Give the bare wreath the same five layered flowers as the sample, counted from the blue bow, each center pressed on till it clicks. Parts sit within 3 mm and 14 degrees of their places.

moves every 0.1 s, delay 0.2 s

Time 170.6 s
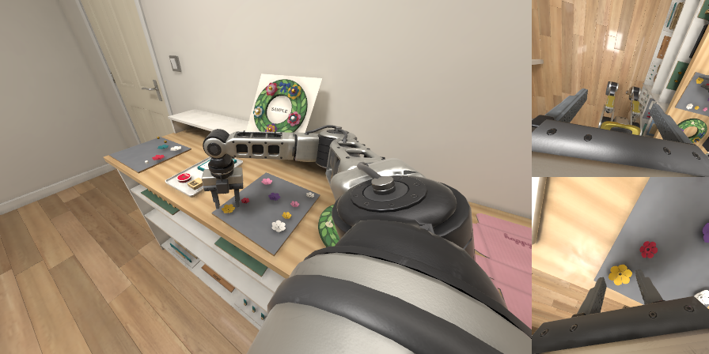C535 R468606359500600500599500511052e540549349 L412515256500600500556500583110e422474186 E444535

hold
R500500500500500500497
hold
R500500500
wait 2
R500500500500500500497
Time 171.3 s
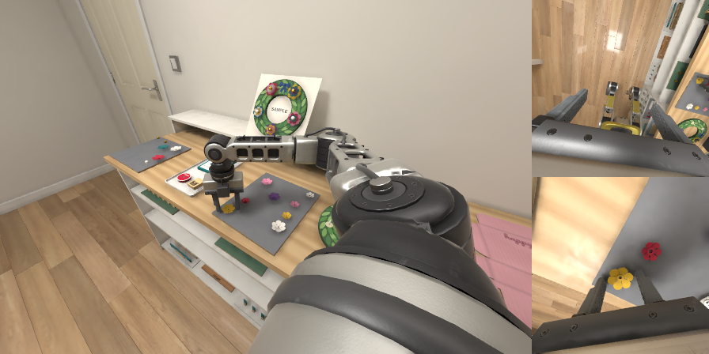C535 R468608359500600500599500511052e540549349 L412515256500600500556500583110e422474186 E444535

hold
R500500500500500500497
hold
R500500500500500500497
hold
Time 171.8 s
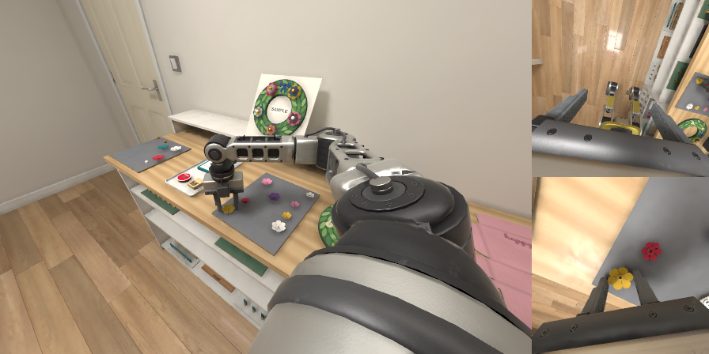C535 R468608359500600500599500511043e540549349 L412515256500600500556500583110e422474186 E444535

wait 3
R500487500
R500476500
R500472500
R500476500
R500485501
hold
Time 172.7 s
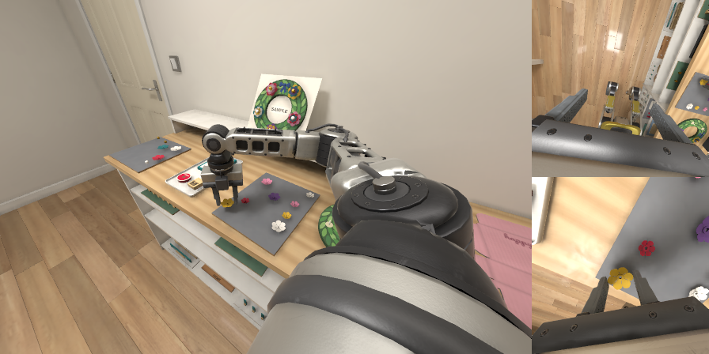C535 R468598359499600500599501511043e540547349 L412515256500600500556500583110e422474186 E444535

hold
hold
B496500500
B486500500
B473500500
B459500500
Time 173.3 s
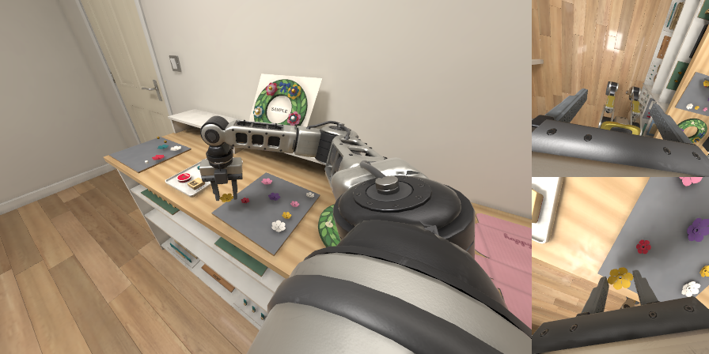C535 R469596359500600500599500511043e540546349 L412516256500600500556500583110e422474186 E444535

B449500501
B442500501
B439500500
B440500500
B446500500
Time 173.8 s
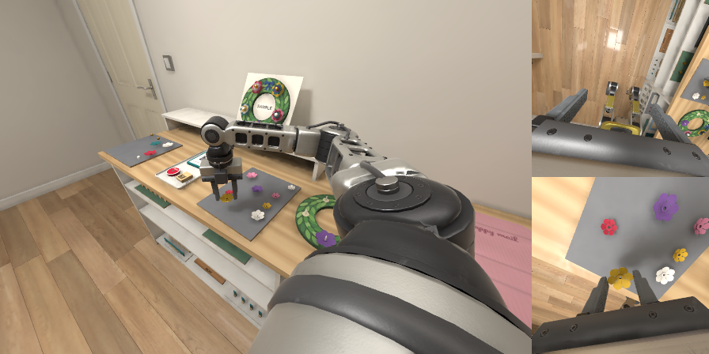C535 R469596359500600500599500511043e543546347 L412516256500600500556500583110e425474184 E444535

B454500501
B465500501
B478500500
hold
hold
